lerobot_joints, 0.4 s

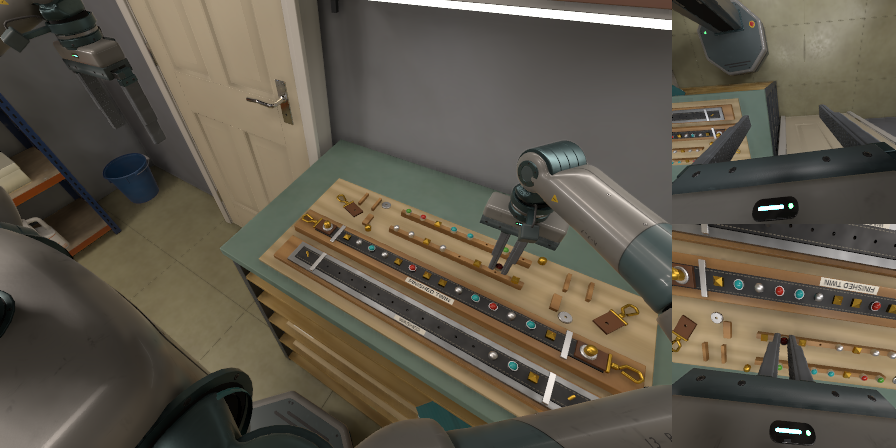R joints 79 53 -81 100 -96 91 -129, 608 -341 71, 0 0 -100, 8 100 0, 14. L joints 119 73 -84 124 -63 112 -123, 402 397 334, 0 0 -100, 0 100 0, 128. Torso joints 710. Base. Camera 118 -285 666, 54 39 -74, 51 -86 -8
{"right_j1.pos": 79.3, "right_j2.pos": 53.2, "right_j3.pos": -81.3, "right_j4.pos": 100.2, "right_j5.pos": -96.4, "right_j6.pos": 91.1, "right_j7.pos": -129.1, "right_grip.pos": 11, "left_j1.pos": 118.6, "left_j2.pos": 72.9, "left_j3.pos": -83.9, "left_j4.pos": 124.1, "left_j5.pos": -62.7, "left_j6.pos": 111.9, "left_j7.pos": -123.0, "left_grip.pos": 100, "t1.pos": 710.5, "forward.pos": 0.0, "left.pos": 0.0, "turn_left.pos": 0.0}

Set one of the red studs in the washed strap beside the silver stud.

{"right_j1.pos": 78.8, "right_j2.pos": 61.7, "right_j3.pos": -80.2, "right_j4.pos": 117.7, "right_j5.pos": -94.7, "right_j6.pos": 92.5, "right_j7.pos": -120.2, "right_grip.pos": 0, "left_j1.pos": 118.6, "left_j2.pos": 72.8, "left_j3.pos": -83.9, "left_j4.pos": 124.1, "left_j5.pos": -62.7, "left_j6.pos": 111.8, "left_j7.pos": -123.0, "left_grip.pos": 100, "t1.pos": 710.5, "forward.pos": 0.0, "left.pos": 0.0, "turn_left.pos": 0.0}
